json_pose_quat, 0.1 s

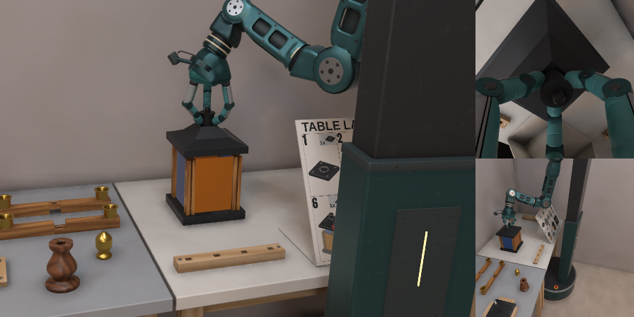R 350 265 992, 23 -3 -97, 37 -92 11, 26, tips 0 -22 151, 19 11 151, -18 10 152. Base. Camera -1012 539 1350, 92 -24 -31, -23 -97 5
{"arm": {"position": [0.350, 0.265, 0.992], "rotation": [0.037, 0.974, 0.194, 0.108], "gripper": 0.026, "thumb": [0.000, -0.022, 0.151], "index": [0.019, 0.011, 0.151], "middle": [-0.018, 0.010, 0.152]}, "base": [0.000, 0.000, 0.000]}

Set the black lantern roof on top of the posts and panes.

{"arm": {"position": [0.349, 0.264, 0.988], "rotation": [0.037, 0.974, 0.194, 0.109], "gripper": 0.011, "thumb": [0.000, 0.000, 0.140], "index": [-0.009, -0.005, 0.134], "middle": [0.010, -0.008, 0.133]}}
